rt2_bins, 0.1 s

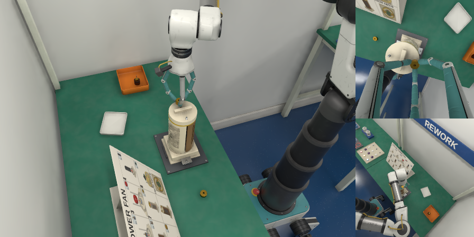R 481 -206 253, 0 1 -100, -17 -99 -1, 18, tips 0 -16 199, 13 8 199, -13 8 199. Base. Camera 701 428 979, -20 -60 -78, -96 29 3

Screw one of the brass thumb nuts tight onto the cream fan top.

0 128 128 128 128 128 139 239 128 121 130 138 134 132 118 134 132 128 128 128
